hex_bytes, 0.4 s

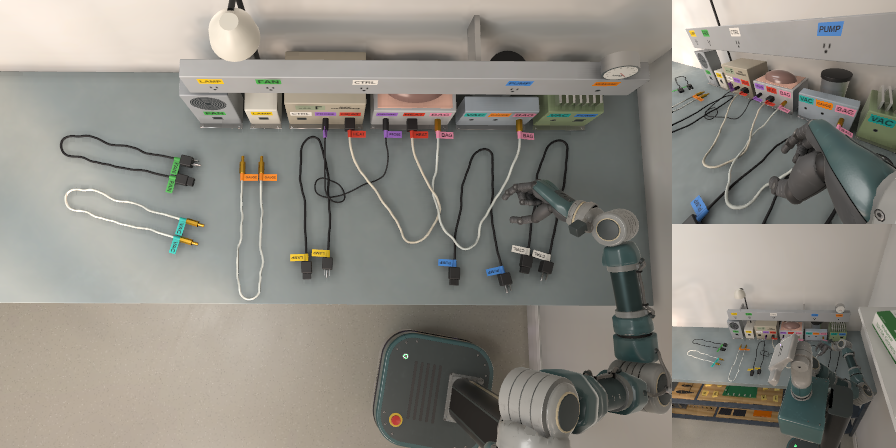R 409 1169 197, -61 77 -17, -28 0 96, 24, tips 15 20 124, 15 74 125, 7 44 74, -10 40 66, -21 39 60. Base. Camera 2125, 0 99 13, 100 0 0

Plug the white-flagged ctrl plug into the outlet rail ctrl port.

67963C722A3C7FA544BFD800800800800800800800800800800800800800800800800800800
